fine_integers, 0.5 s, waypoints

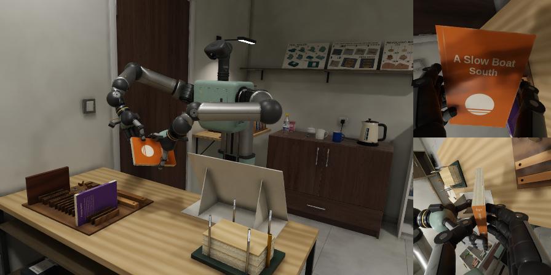R 573 -46 302, -13 66 -74, -9 -75 -66, 11, tips 0 -15 144, 23 13 147, 0 14 146, -23 14 147. L 529 10 251, -9 -77 -64, 28 59 -75, 126, tips 0 79 143, 23 -78 144, 0 -78 144, -23 -78 144. Base. Camera 1349 1002 592, -74 -64 -21, -66 75 4
57258,-4558,30246,-24076,467,1922,1102,0,-1519,14418,2303,1334,14681,0,1353,14641,-2303,1359,14711,52857,1049,25052,4600,27646,-13188,12610,0,7936,14263,2303,-7817,14446,0,-7802,14432,-2303,-7778,14450,0,0,0

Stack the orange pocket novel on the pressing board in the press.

57163,-4592,30286,-24042,450,1866,0,0,1019,13080,2303,-152,14100,0,-78,14072,-2303,-359,13995,52706,918,25052,4581,27616,-13186,12603,0,7367,14475,2303,-7034,14659,0,-7132,14645,-2303,-7105,14662,-2,13,-1
